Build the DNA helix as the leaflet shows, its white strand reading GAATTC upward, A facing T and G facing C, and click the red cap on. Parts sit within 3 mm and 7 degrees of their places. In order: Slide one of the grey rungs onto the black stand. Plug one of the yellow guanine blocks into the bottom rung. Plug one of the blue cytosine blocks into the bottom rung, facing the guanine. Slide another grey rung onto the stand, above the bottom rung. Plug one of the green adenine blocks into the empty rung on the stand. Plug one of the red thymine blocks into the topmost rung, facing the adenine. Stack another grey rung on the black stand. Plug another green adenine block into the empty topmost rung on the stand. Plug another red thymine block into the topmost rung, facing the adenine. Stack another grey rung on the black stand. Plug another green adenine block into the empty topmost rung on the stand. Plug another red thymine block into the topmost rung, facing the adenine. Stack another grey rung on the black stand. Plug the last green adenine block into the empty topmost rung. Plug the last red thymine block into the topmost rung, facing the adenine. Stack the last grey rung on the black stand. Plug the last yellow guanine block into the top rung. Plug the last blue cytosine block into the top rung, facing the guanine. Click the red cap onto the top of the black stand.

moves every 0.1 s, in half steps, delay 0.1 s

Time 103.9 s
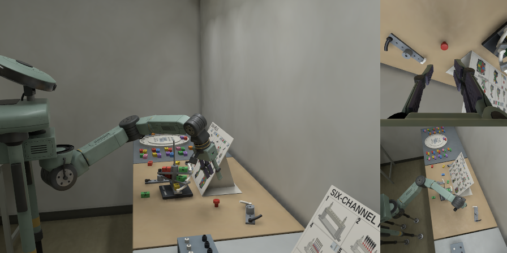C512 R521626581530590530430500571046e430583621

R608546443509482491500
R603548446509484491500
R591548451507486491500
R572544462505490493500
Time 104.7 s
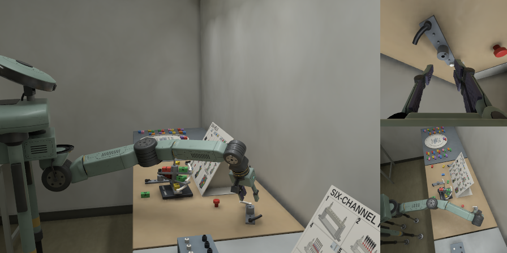C512 R552642564530585543418500557046e452598575

hold
R502516500
R504534500
R502542500
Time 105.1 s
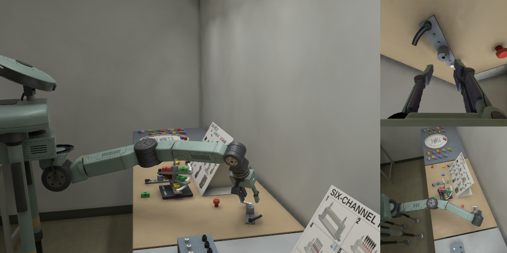C512 R553644564530585543418500557046e452599576

R500536502
R500526502500500498500
R500522500
R500518500
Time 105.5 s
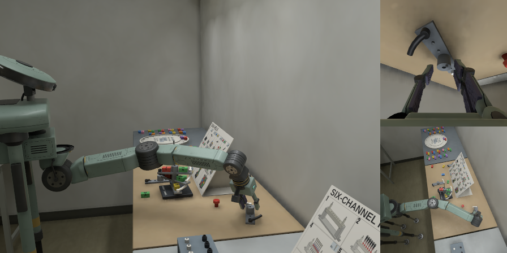C512 R553652564531585543418501557046e453602577

R500510502
R500504500
hold
R500500500500500500460
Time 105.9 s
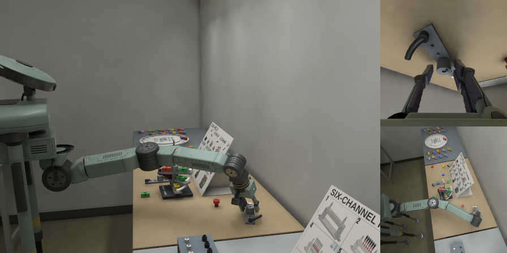C512 R553654564531585543418501557046e453603578

R500500500500500500460
R500500500500500500460
R500500500500500500461
hold
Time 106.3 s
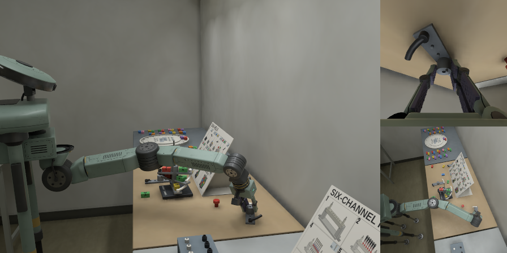C512 R553654564531585543418501557030e453603578

hold
hold
hold
R500498500
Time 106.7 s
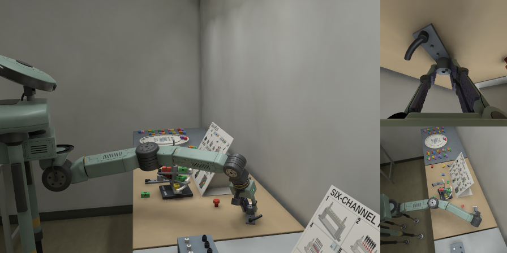C512 R553654564531585543418501557029e453603578

R500484500
R500466500
R500450500
R500448500
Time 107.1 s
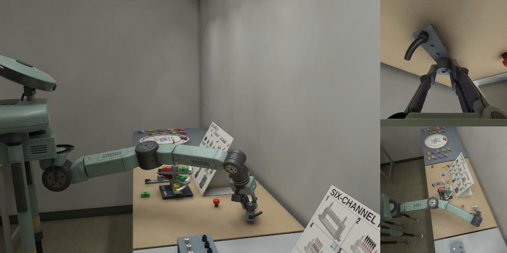C512 R553649564531585543418501557029e453602577

R500464500
hold
hold
hold
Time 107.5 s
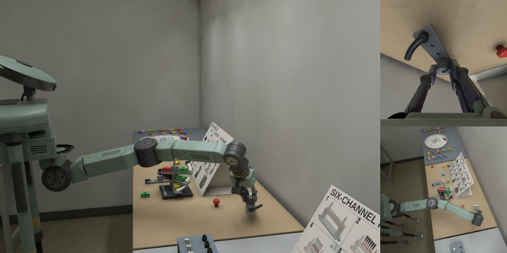C512 R553643564531585543418501557029e452599576

R491480505500502500500
R479460514500506500500
R462442535500514500500
R441436549500520502500
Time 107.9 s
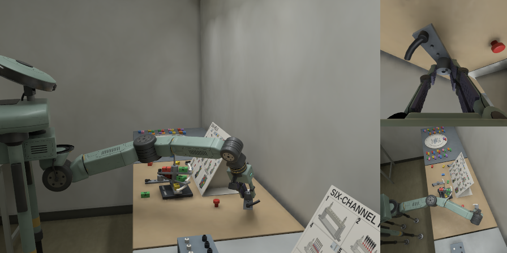C512 R550638566533585542420501560029e451595580

R427432563500524502500e444448631
R417432568498526502500e432458632
R412432572498528502500e426474629
R412430572500528502500e420482616
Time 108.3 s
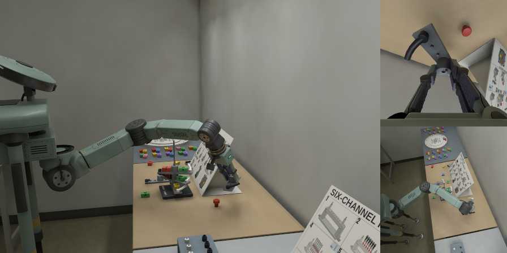C512 R534623579540584536433501574029e439585608

R414432572500528502500e417486602
R414432572500528502500e418504596
R414432572500528502500e419512586
R414434574500528502500e414506574
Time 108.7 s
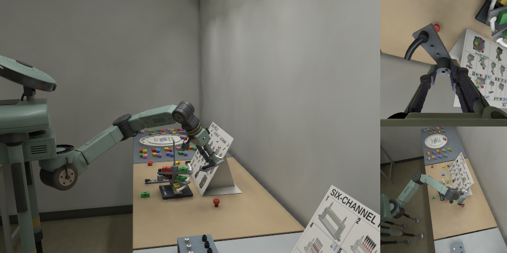C512 R515609594547584526450501586029e421582631

R414432572500528502500e409502565
R413432570500528502500e412506556
R412434572500530502500e407502549
R414436572500530502500e406500541
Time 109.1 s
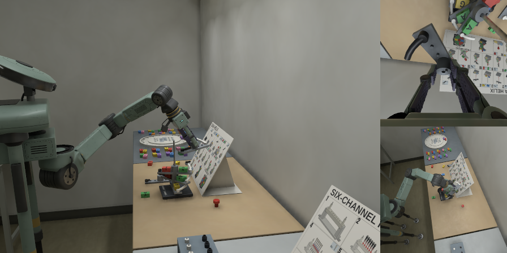C512 R496594609551584516469500595029e402584645

R417442570500528502500
R426454561500524502500
R447480546500518500500
R463500532498512500500
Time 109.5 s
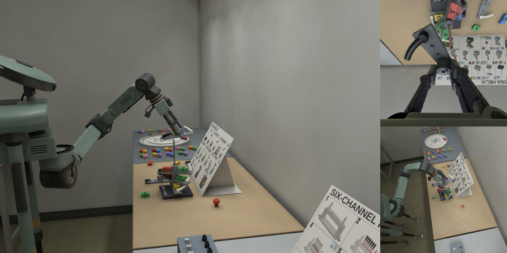C512 R479583623553585507488500599029e384585653

R482506516
hold
hold
hold
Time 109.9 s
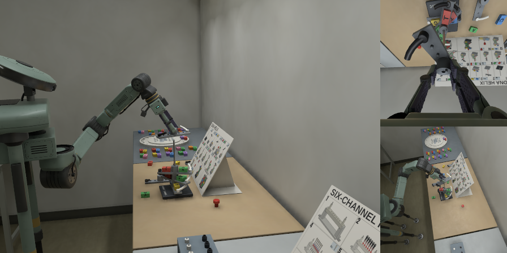C512 R475584626553585504492500600029e380589655

hold
R500510500
R500518500
R500518500
R500514500
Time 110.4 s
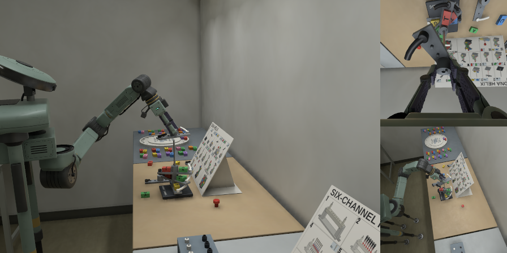C512 R475586626553585504492500600029e379590655

R500512500500502500500
R500514500
R500520500
R500526500
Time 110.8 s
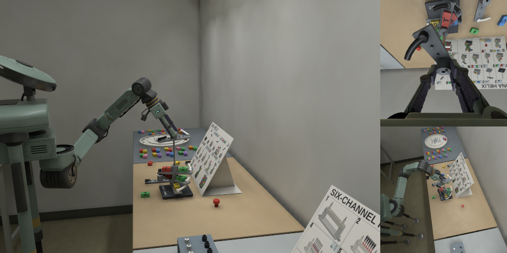C512 R475589626553585504492500600029e379592656

R500532500
R500538500
R500550500
R500562500
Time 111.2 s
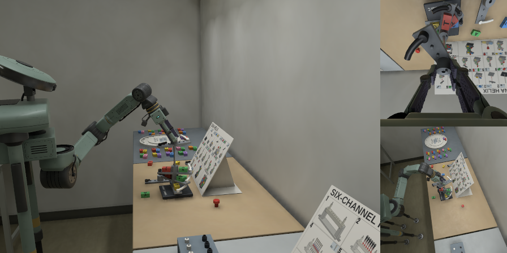C512 R475596626553585504492500600029e377596657

R500566500
R500564500
R500556500
R500544500
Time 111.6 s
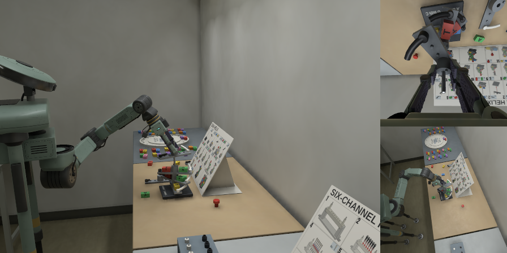C512 R475610626553585504492500600029e374605659

R500530500
R500524500
R500516500
R500510500
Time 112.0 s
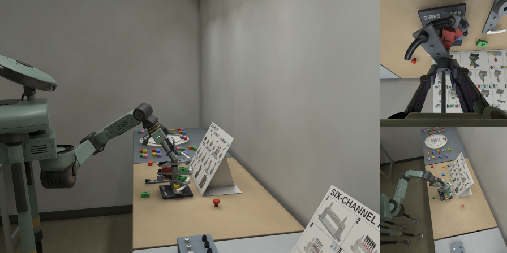C512 R475618626553585504492500600029e373609660

R500508500
R500508500
hold
hold
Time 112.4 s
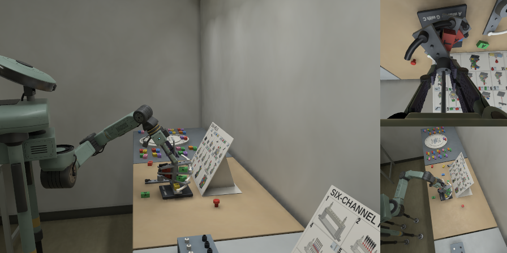C512 R475620626553585504492500600029e372610660

R500502500500500500515
hold
hold
hold
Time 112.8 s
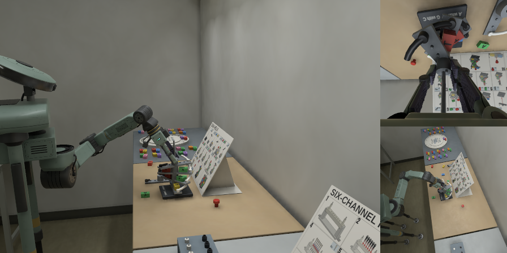C512 R475620626553585504492501600036e372611660

hold
hold
R498498500
R490484499
R480468498500500500492
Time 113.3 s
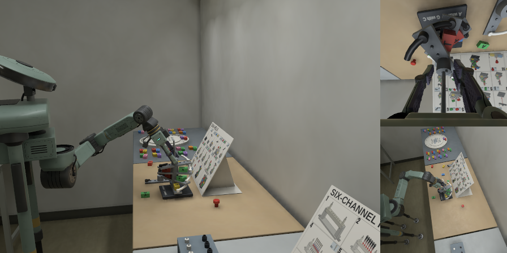C512 R475620626553585504492500600044e372611660

R464450498
R447444496500498504500e480472498
R420466491500494514500
R400500487499490524500e445458494
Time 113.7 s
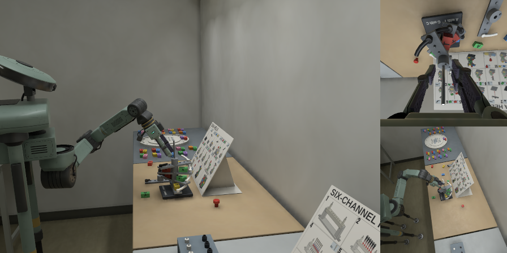C512 R468610625552585504492500600036e369606660

R402538485495486531500e433460494
R416568483496486533500e435462491
R440594483495492529500e453478491
R460606482495500525500e474506499
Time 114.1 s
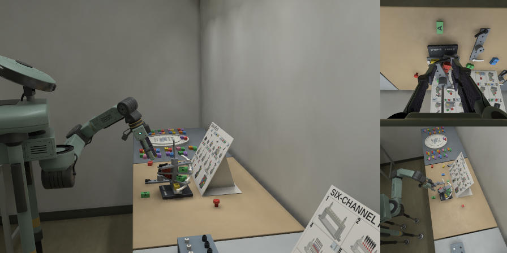C512 R448617622535594506483500599036e356598659

R476602483496506519500
R484588484497508512500
R488562487499508506500
R493542493
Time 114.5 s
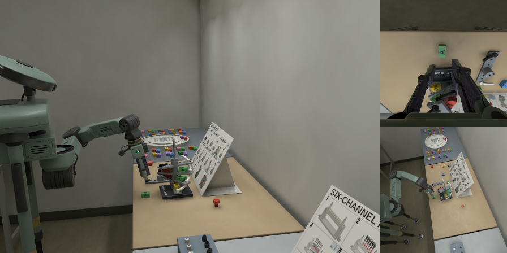C512 R442638618522598503485500599036e353603659

R498522496
hold
R500500500
hold
R500504500
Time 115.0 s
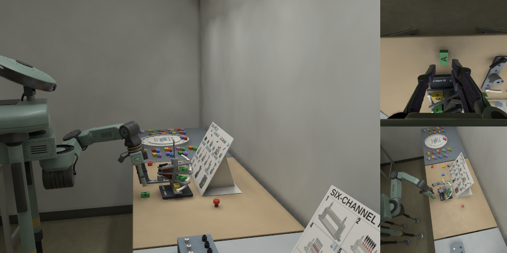C512 R441643617521598502487500599036e352606659

R500520500
R500536502
R500542500500502500500
R500542500
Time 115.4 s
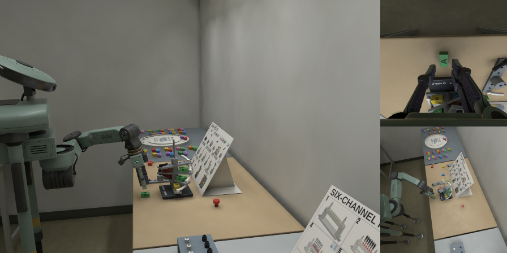C512 R441648617521598502487500599036e352608660

R500534500
R500526500
R500518500
R500512500
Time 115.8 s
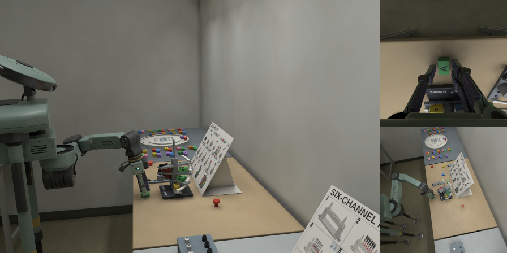C512 R441655617521598502488500599036e351612660

hold
hold
R500500500500500502464
hold
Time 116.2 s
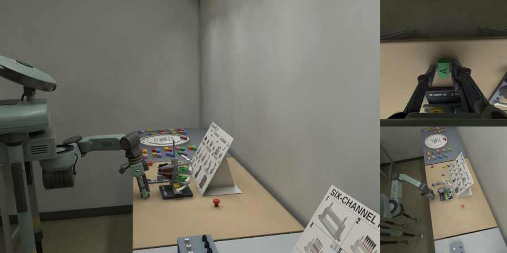C512 R441657617521598502488500599036e351613660

hold
hold
hold
hold
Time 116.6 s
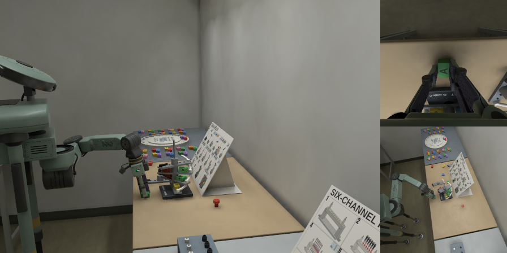C512 R441657617520598502488500599024e352612660

hold
hold
R500496500
R500482500
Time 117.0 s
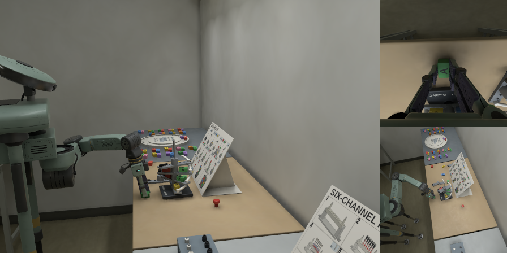C512 R441657617520598502488500599023e352612660

R500466500
R500452500
R500446500
R500464500
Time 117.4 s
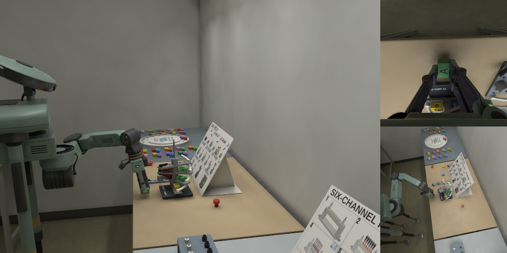C512 R441650617520598502488500599023e352609660

hold
R500500500
hold
R500496500
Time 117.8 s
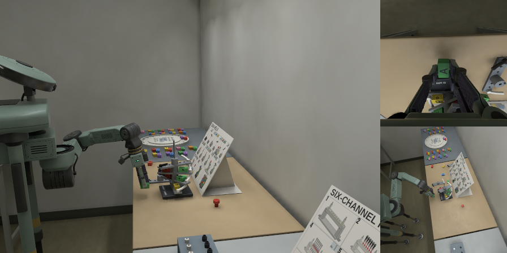C512 R441646617520598502488500599023e353606660

R500480502500498498500
R502460502500496498500
R506434501502490500500
R514412500502486498500
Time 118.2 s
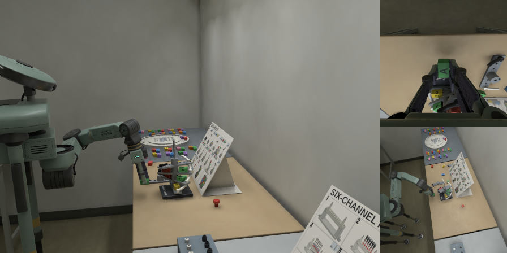C512 R441640617521598503486500599023e353604659

R520394500500478496500
R526392497500472498500
R546400495500472500500
R568418496500472500500
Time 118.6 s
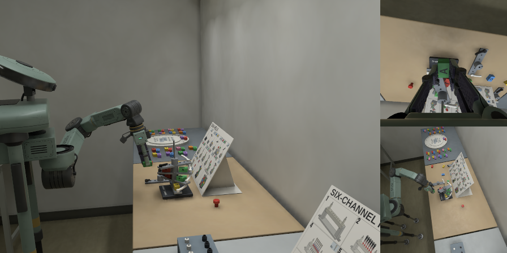C512 R448614617521597507467500594023e362586655

R581456507500474502500e567442472
R583492519500478502500
R569510520500486500500
R546516515500492500500
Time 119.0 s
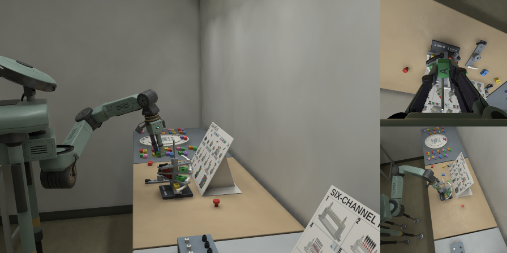C512 R463609619518598510453500588023e373578651

R523512509500494500500
hold
hold
hold
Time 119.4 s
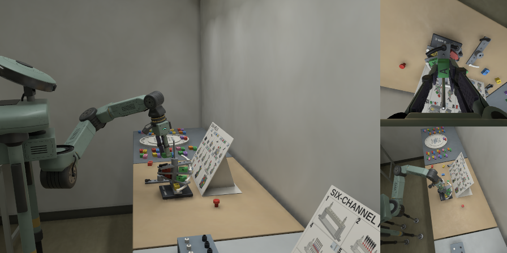C512 R467611621517598510450500587023e378578650

R500516500500502498500
R500532500
R500536502500502500500
R500530500
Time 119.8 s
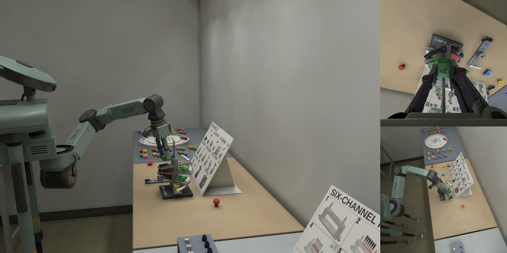C512 R467615621518598510451500587023e377579651

R500522498
R500516500
R500510502
R500508500
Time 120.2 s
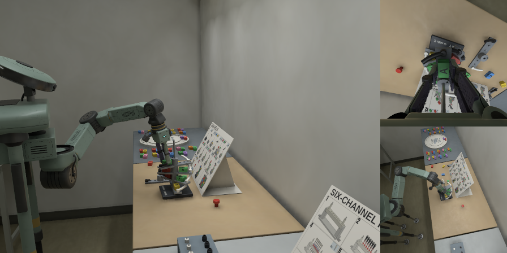C512 R467620621518598510451500587023e377582652

R500508500
R500506500
hold
hold
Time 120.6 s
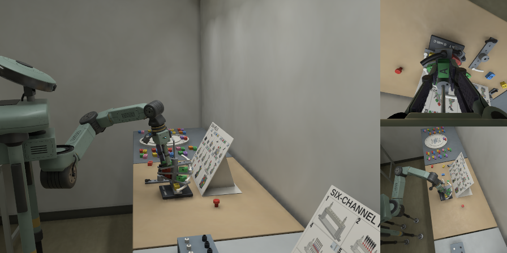C512 R467621621518598510451500587023e377582653

R500502500500500500512
hold
hold
hold
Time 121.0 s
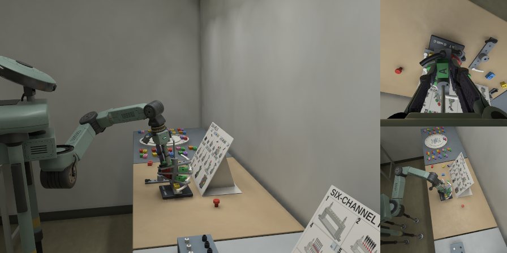C512 R467621621518598510451500587034e377583653

R500496500
R500478500
R498458500500496500500
R488446503500478500500
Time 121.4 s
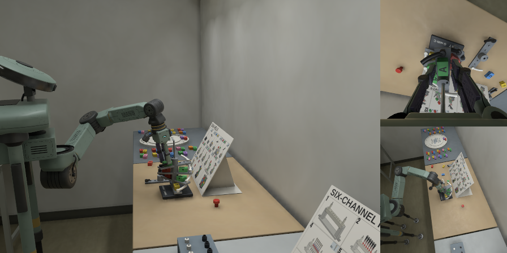C512 R467618621518598510451500587035e377582652

R475448509500458500500
R462464516500434500500e485478492
R452486522500416500500e479480492
R450500522498406500500
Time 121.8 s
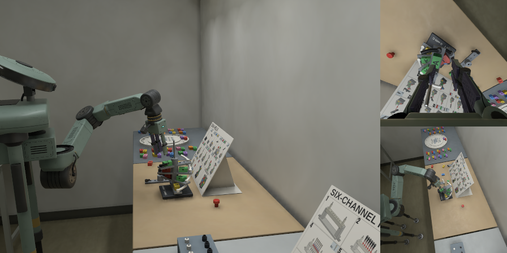C512 R461609623513598516422500562035e375575650

R450504522498404502500e477484495
R450508522500406502500e484494498
R454514521500406500500e487508506
R454518521500404500500e482506504
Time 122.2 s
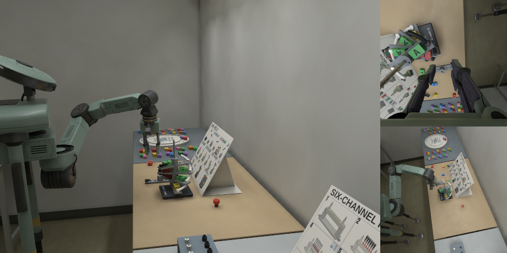C512 R449611628498598520401500488035e368572649

R456522521498404500500e485516510
R458528523500404500500e479514508
R462532522500404500500e475514509
R462534520500406500500e473514507
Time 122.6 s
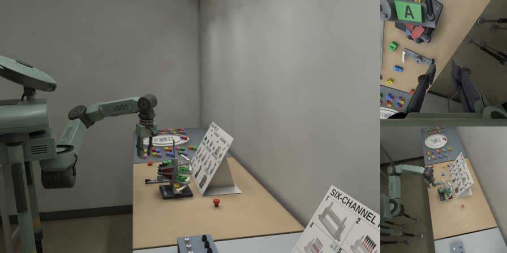C512 R441615633487598515427501432035e365575650

R464536520500406500500e469518510
R464538520500406502500e464516506
R464538520500406500500e458520507
R466538520500406500500e454516503
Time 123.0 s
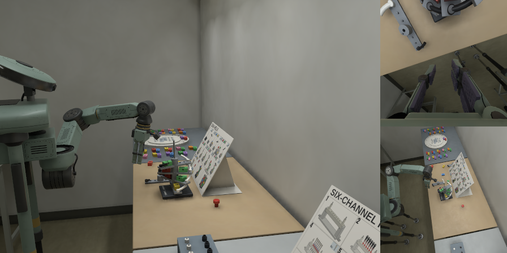C512 R433623637480598502488500401035e358578652

R466538520500404500500e450518502
R466538518500404500500e446526502
R464538518500404500500e439522497
R464538518498406500500
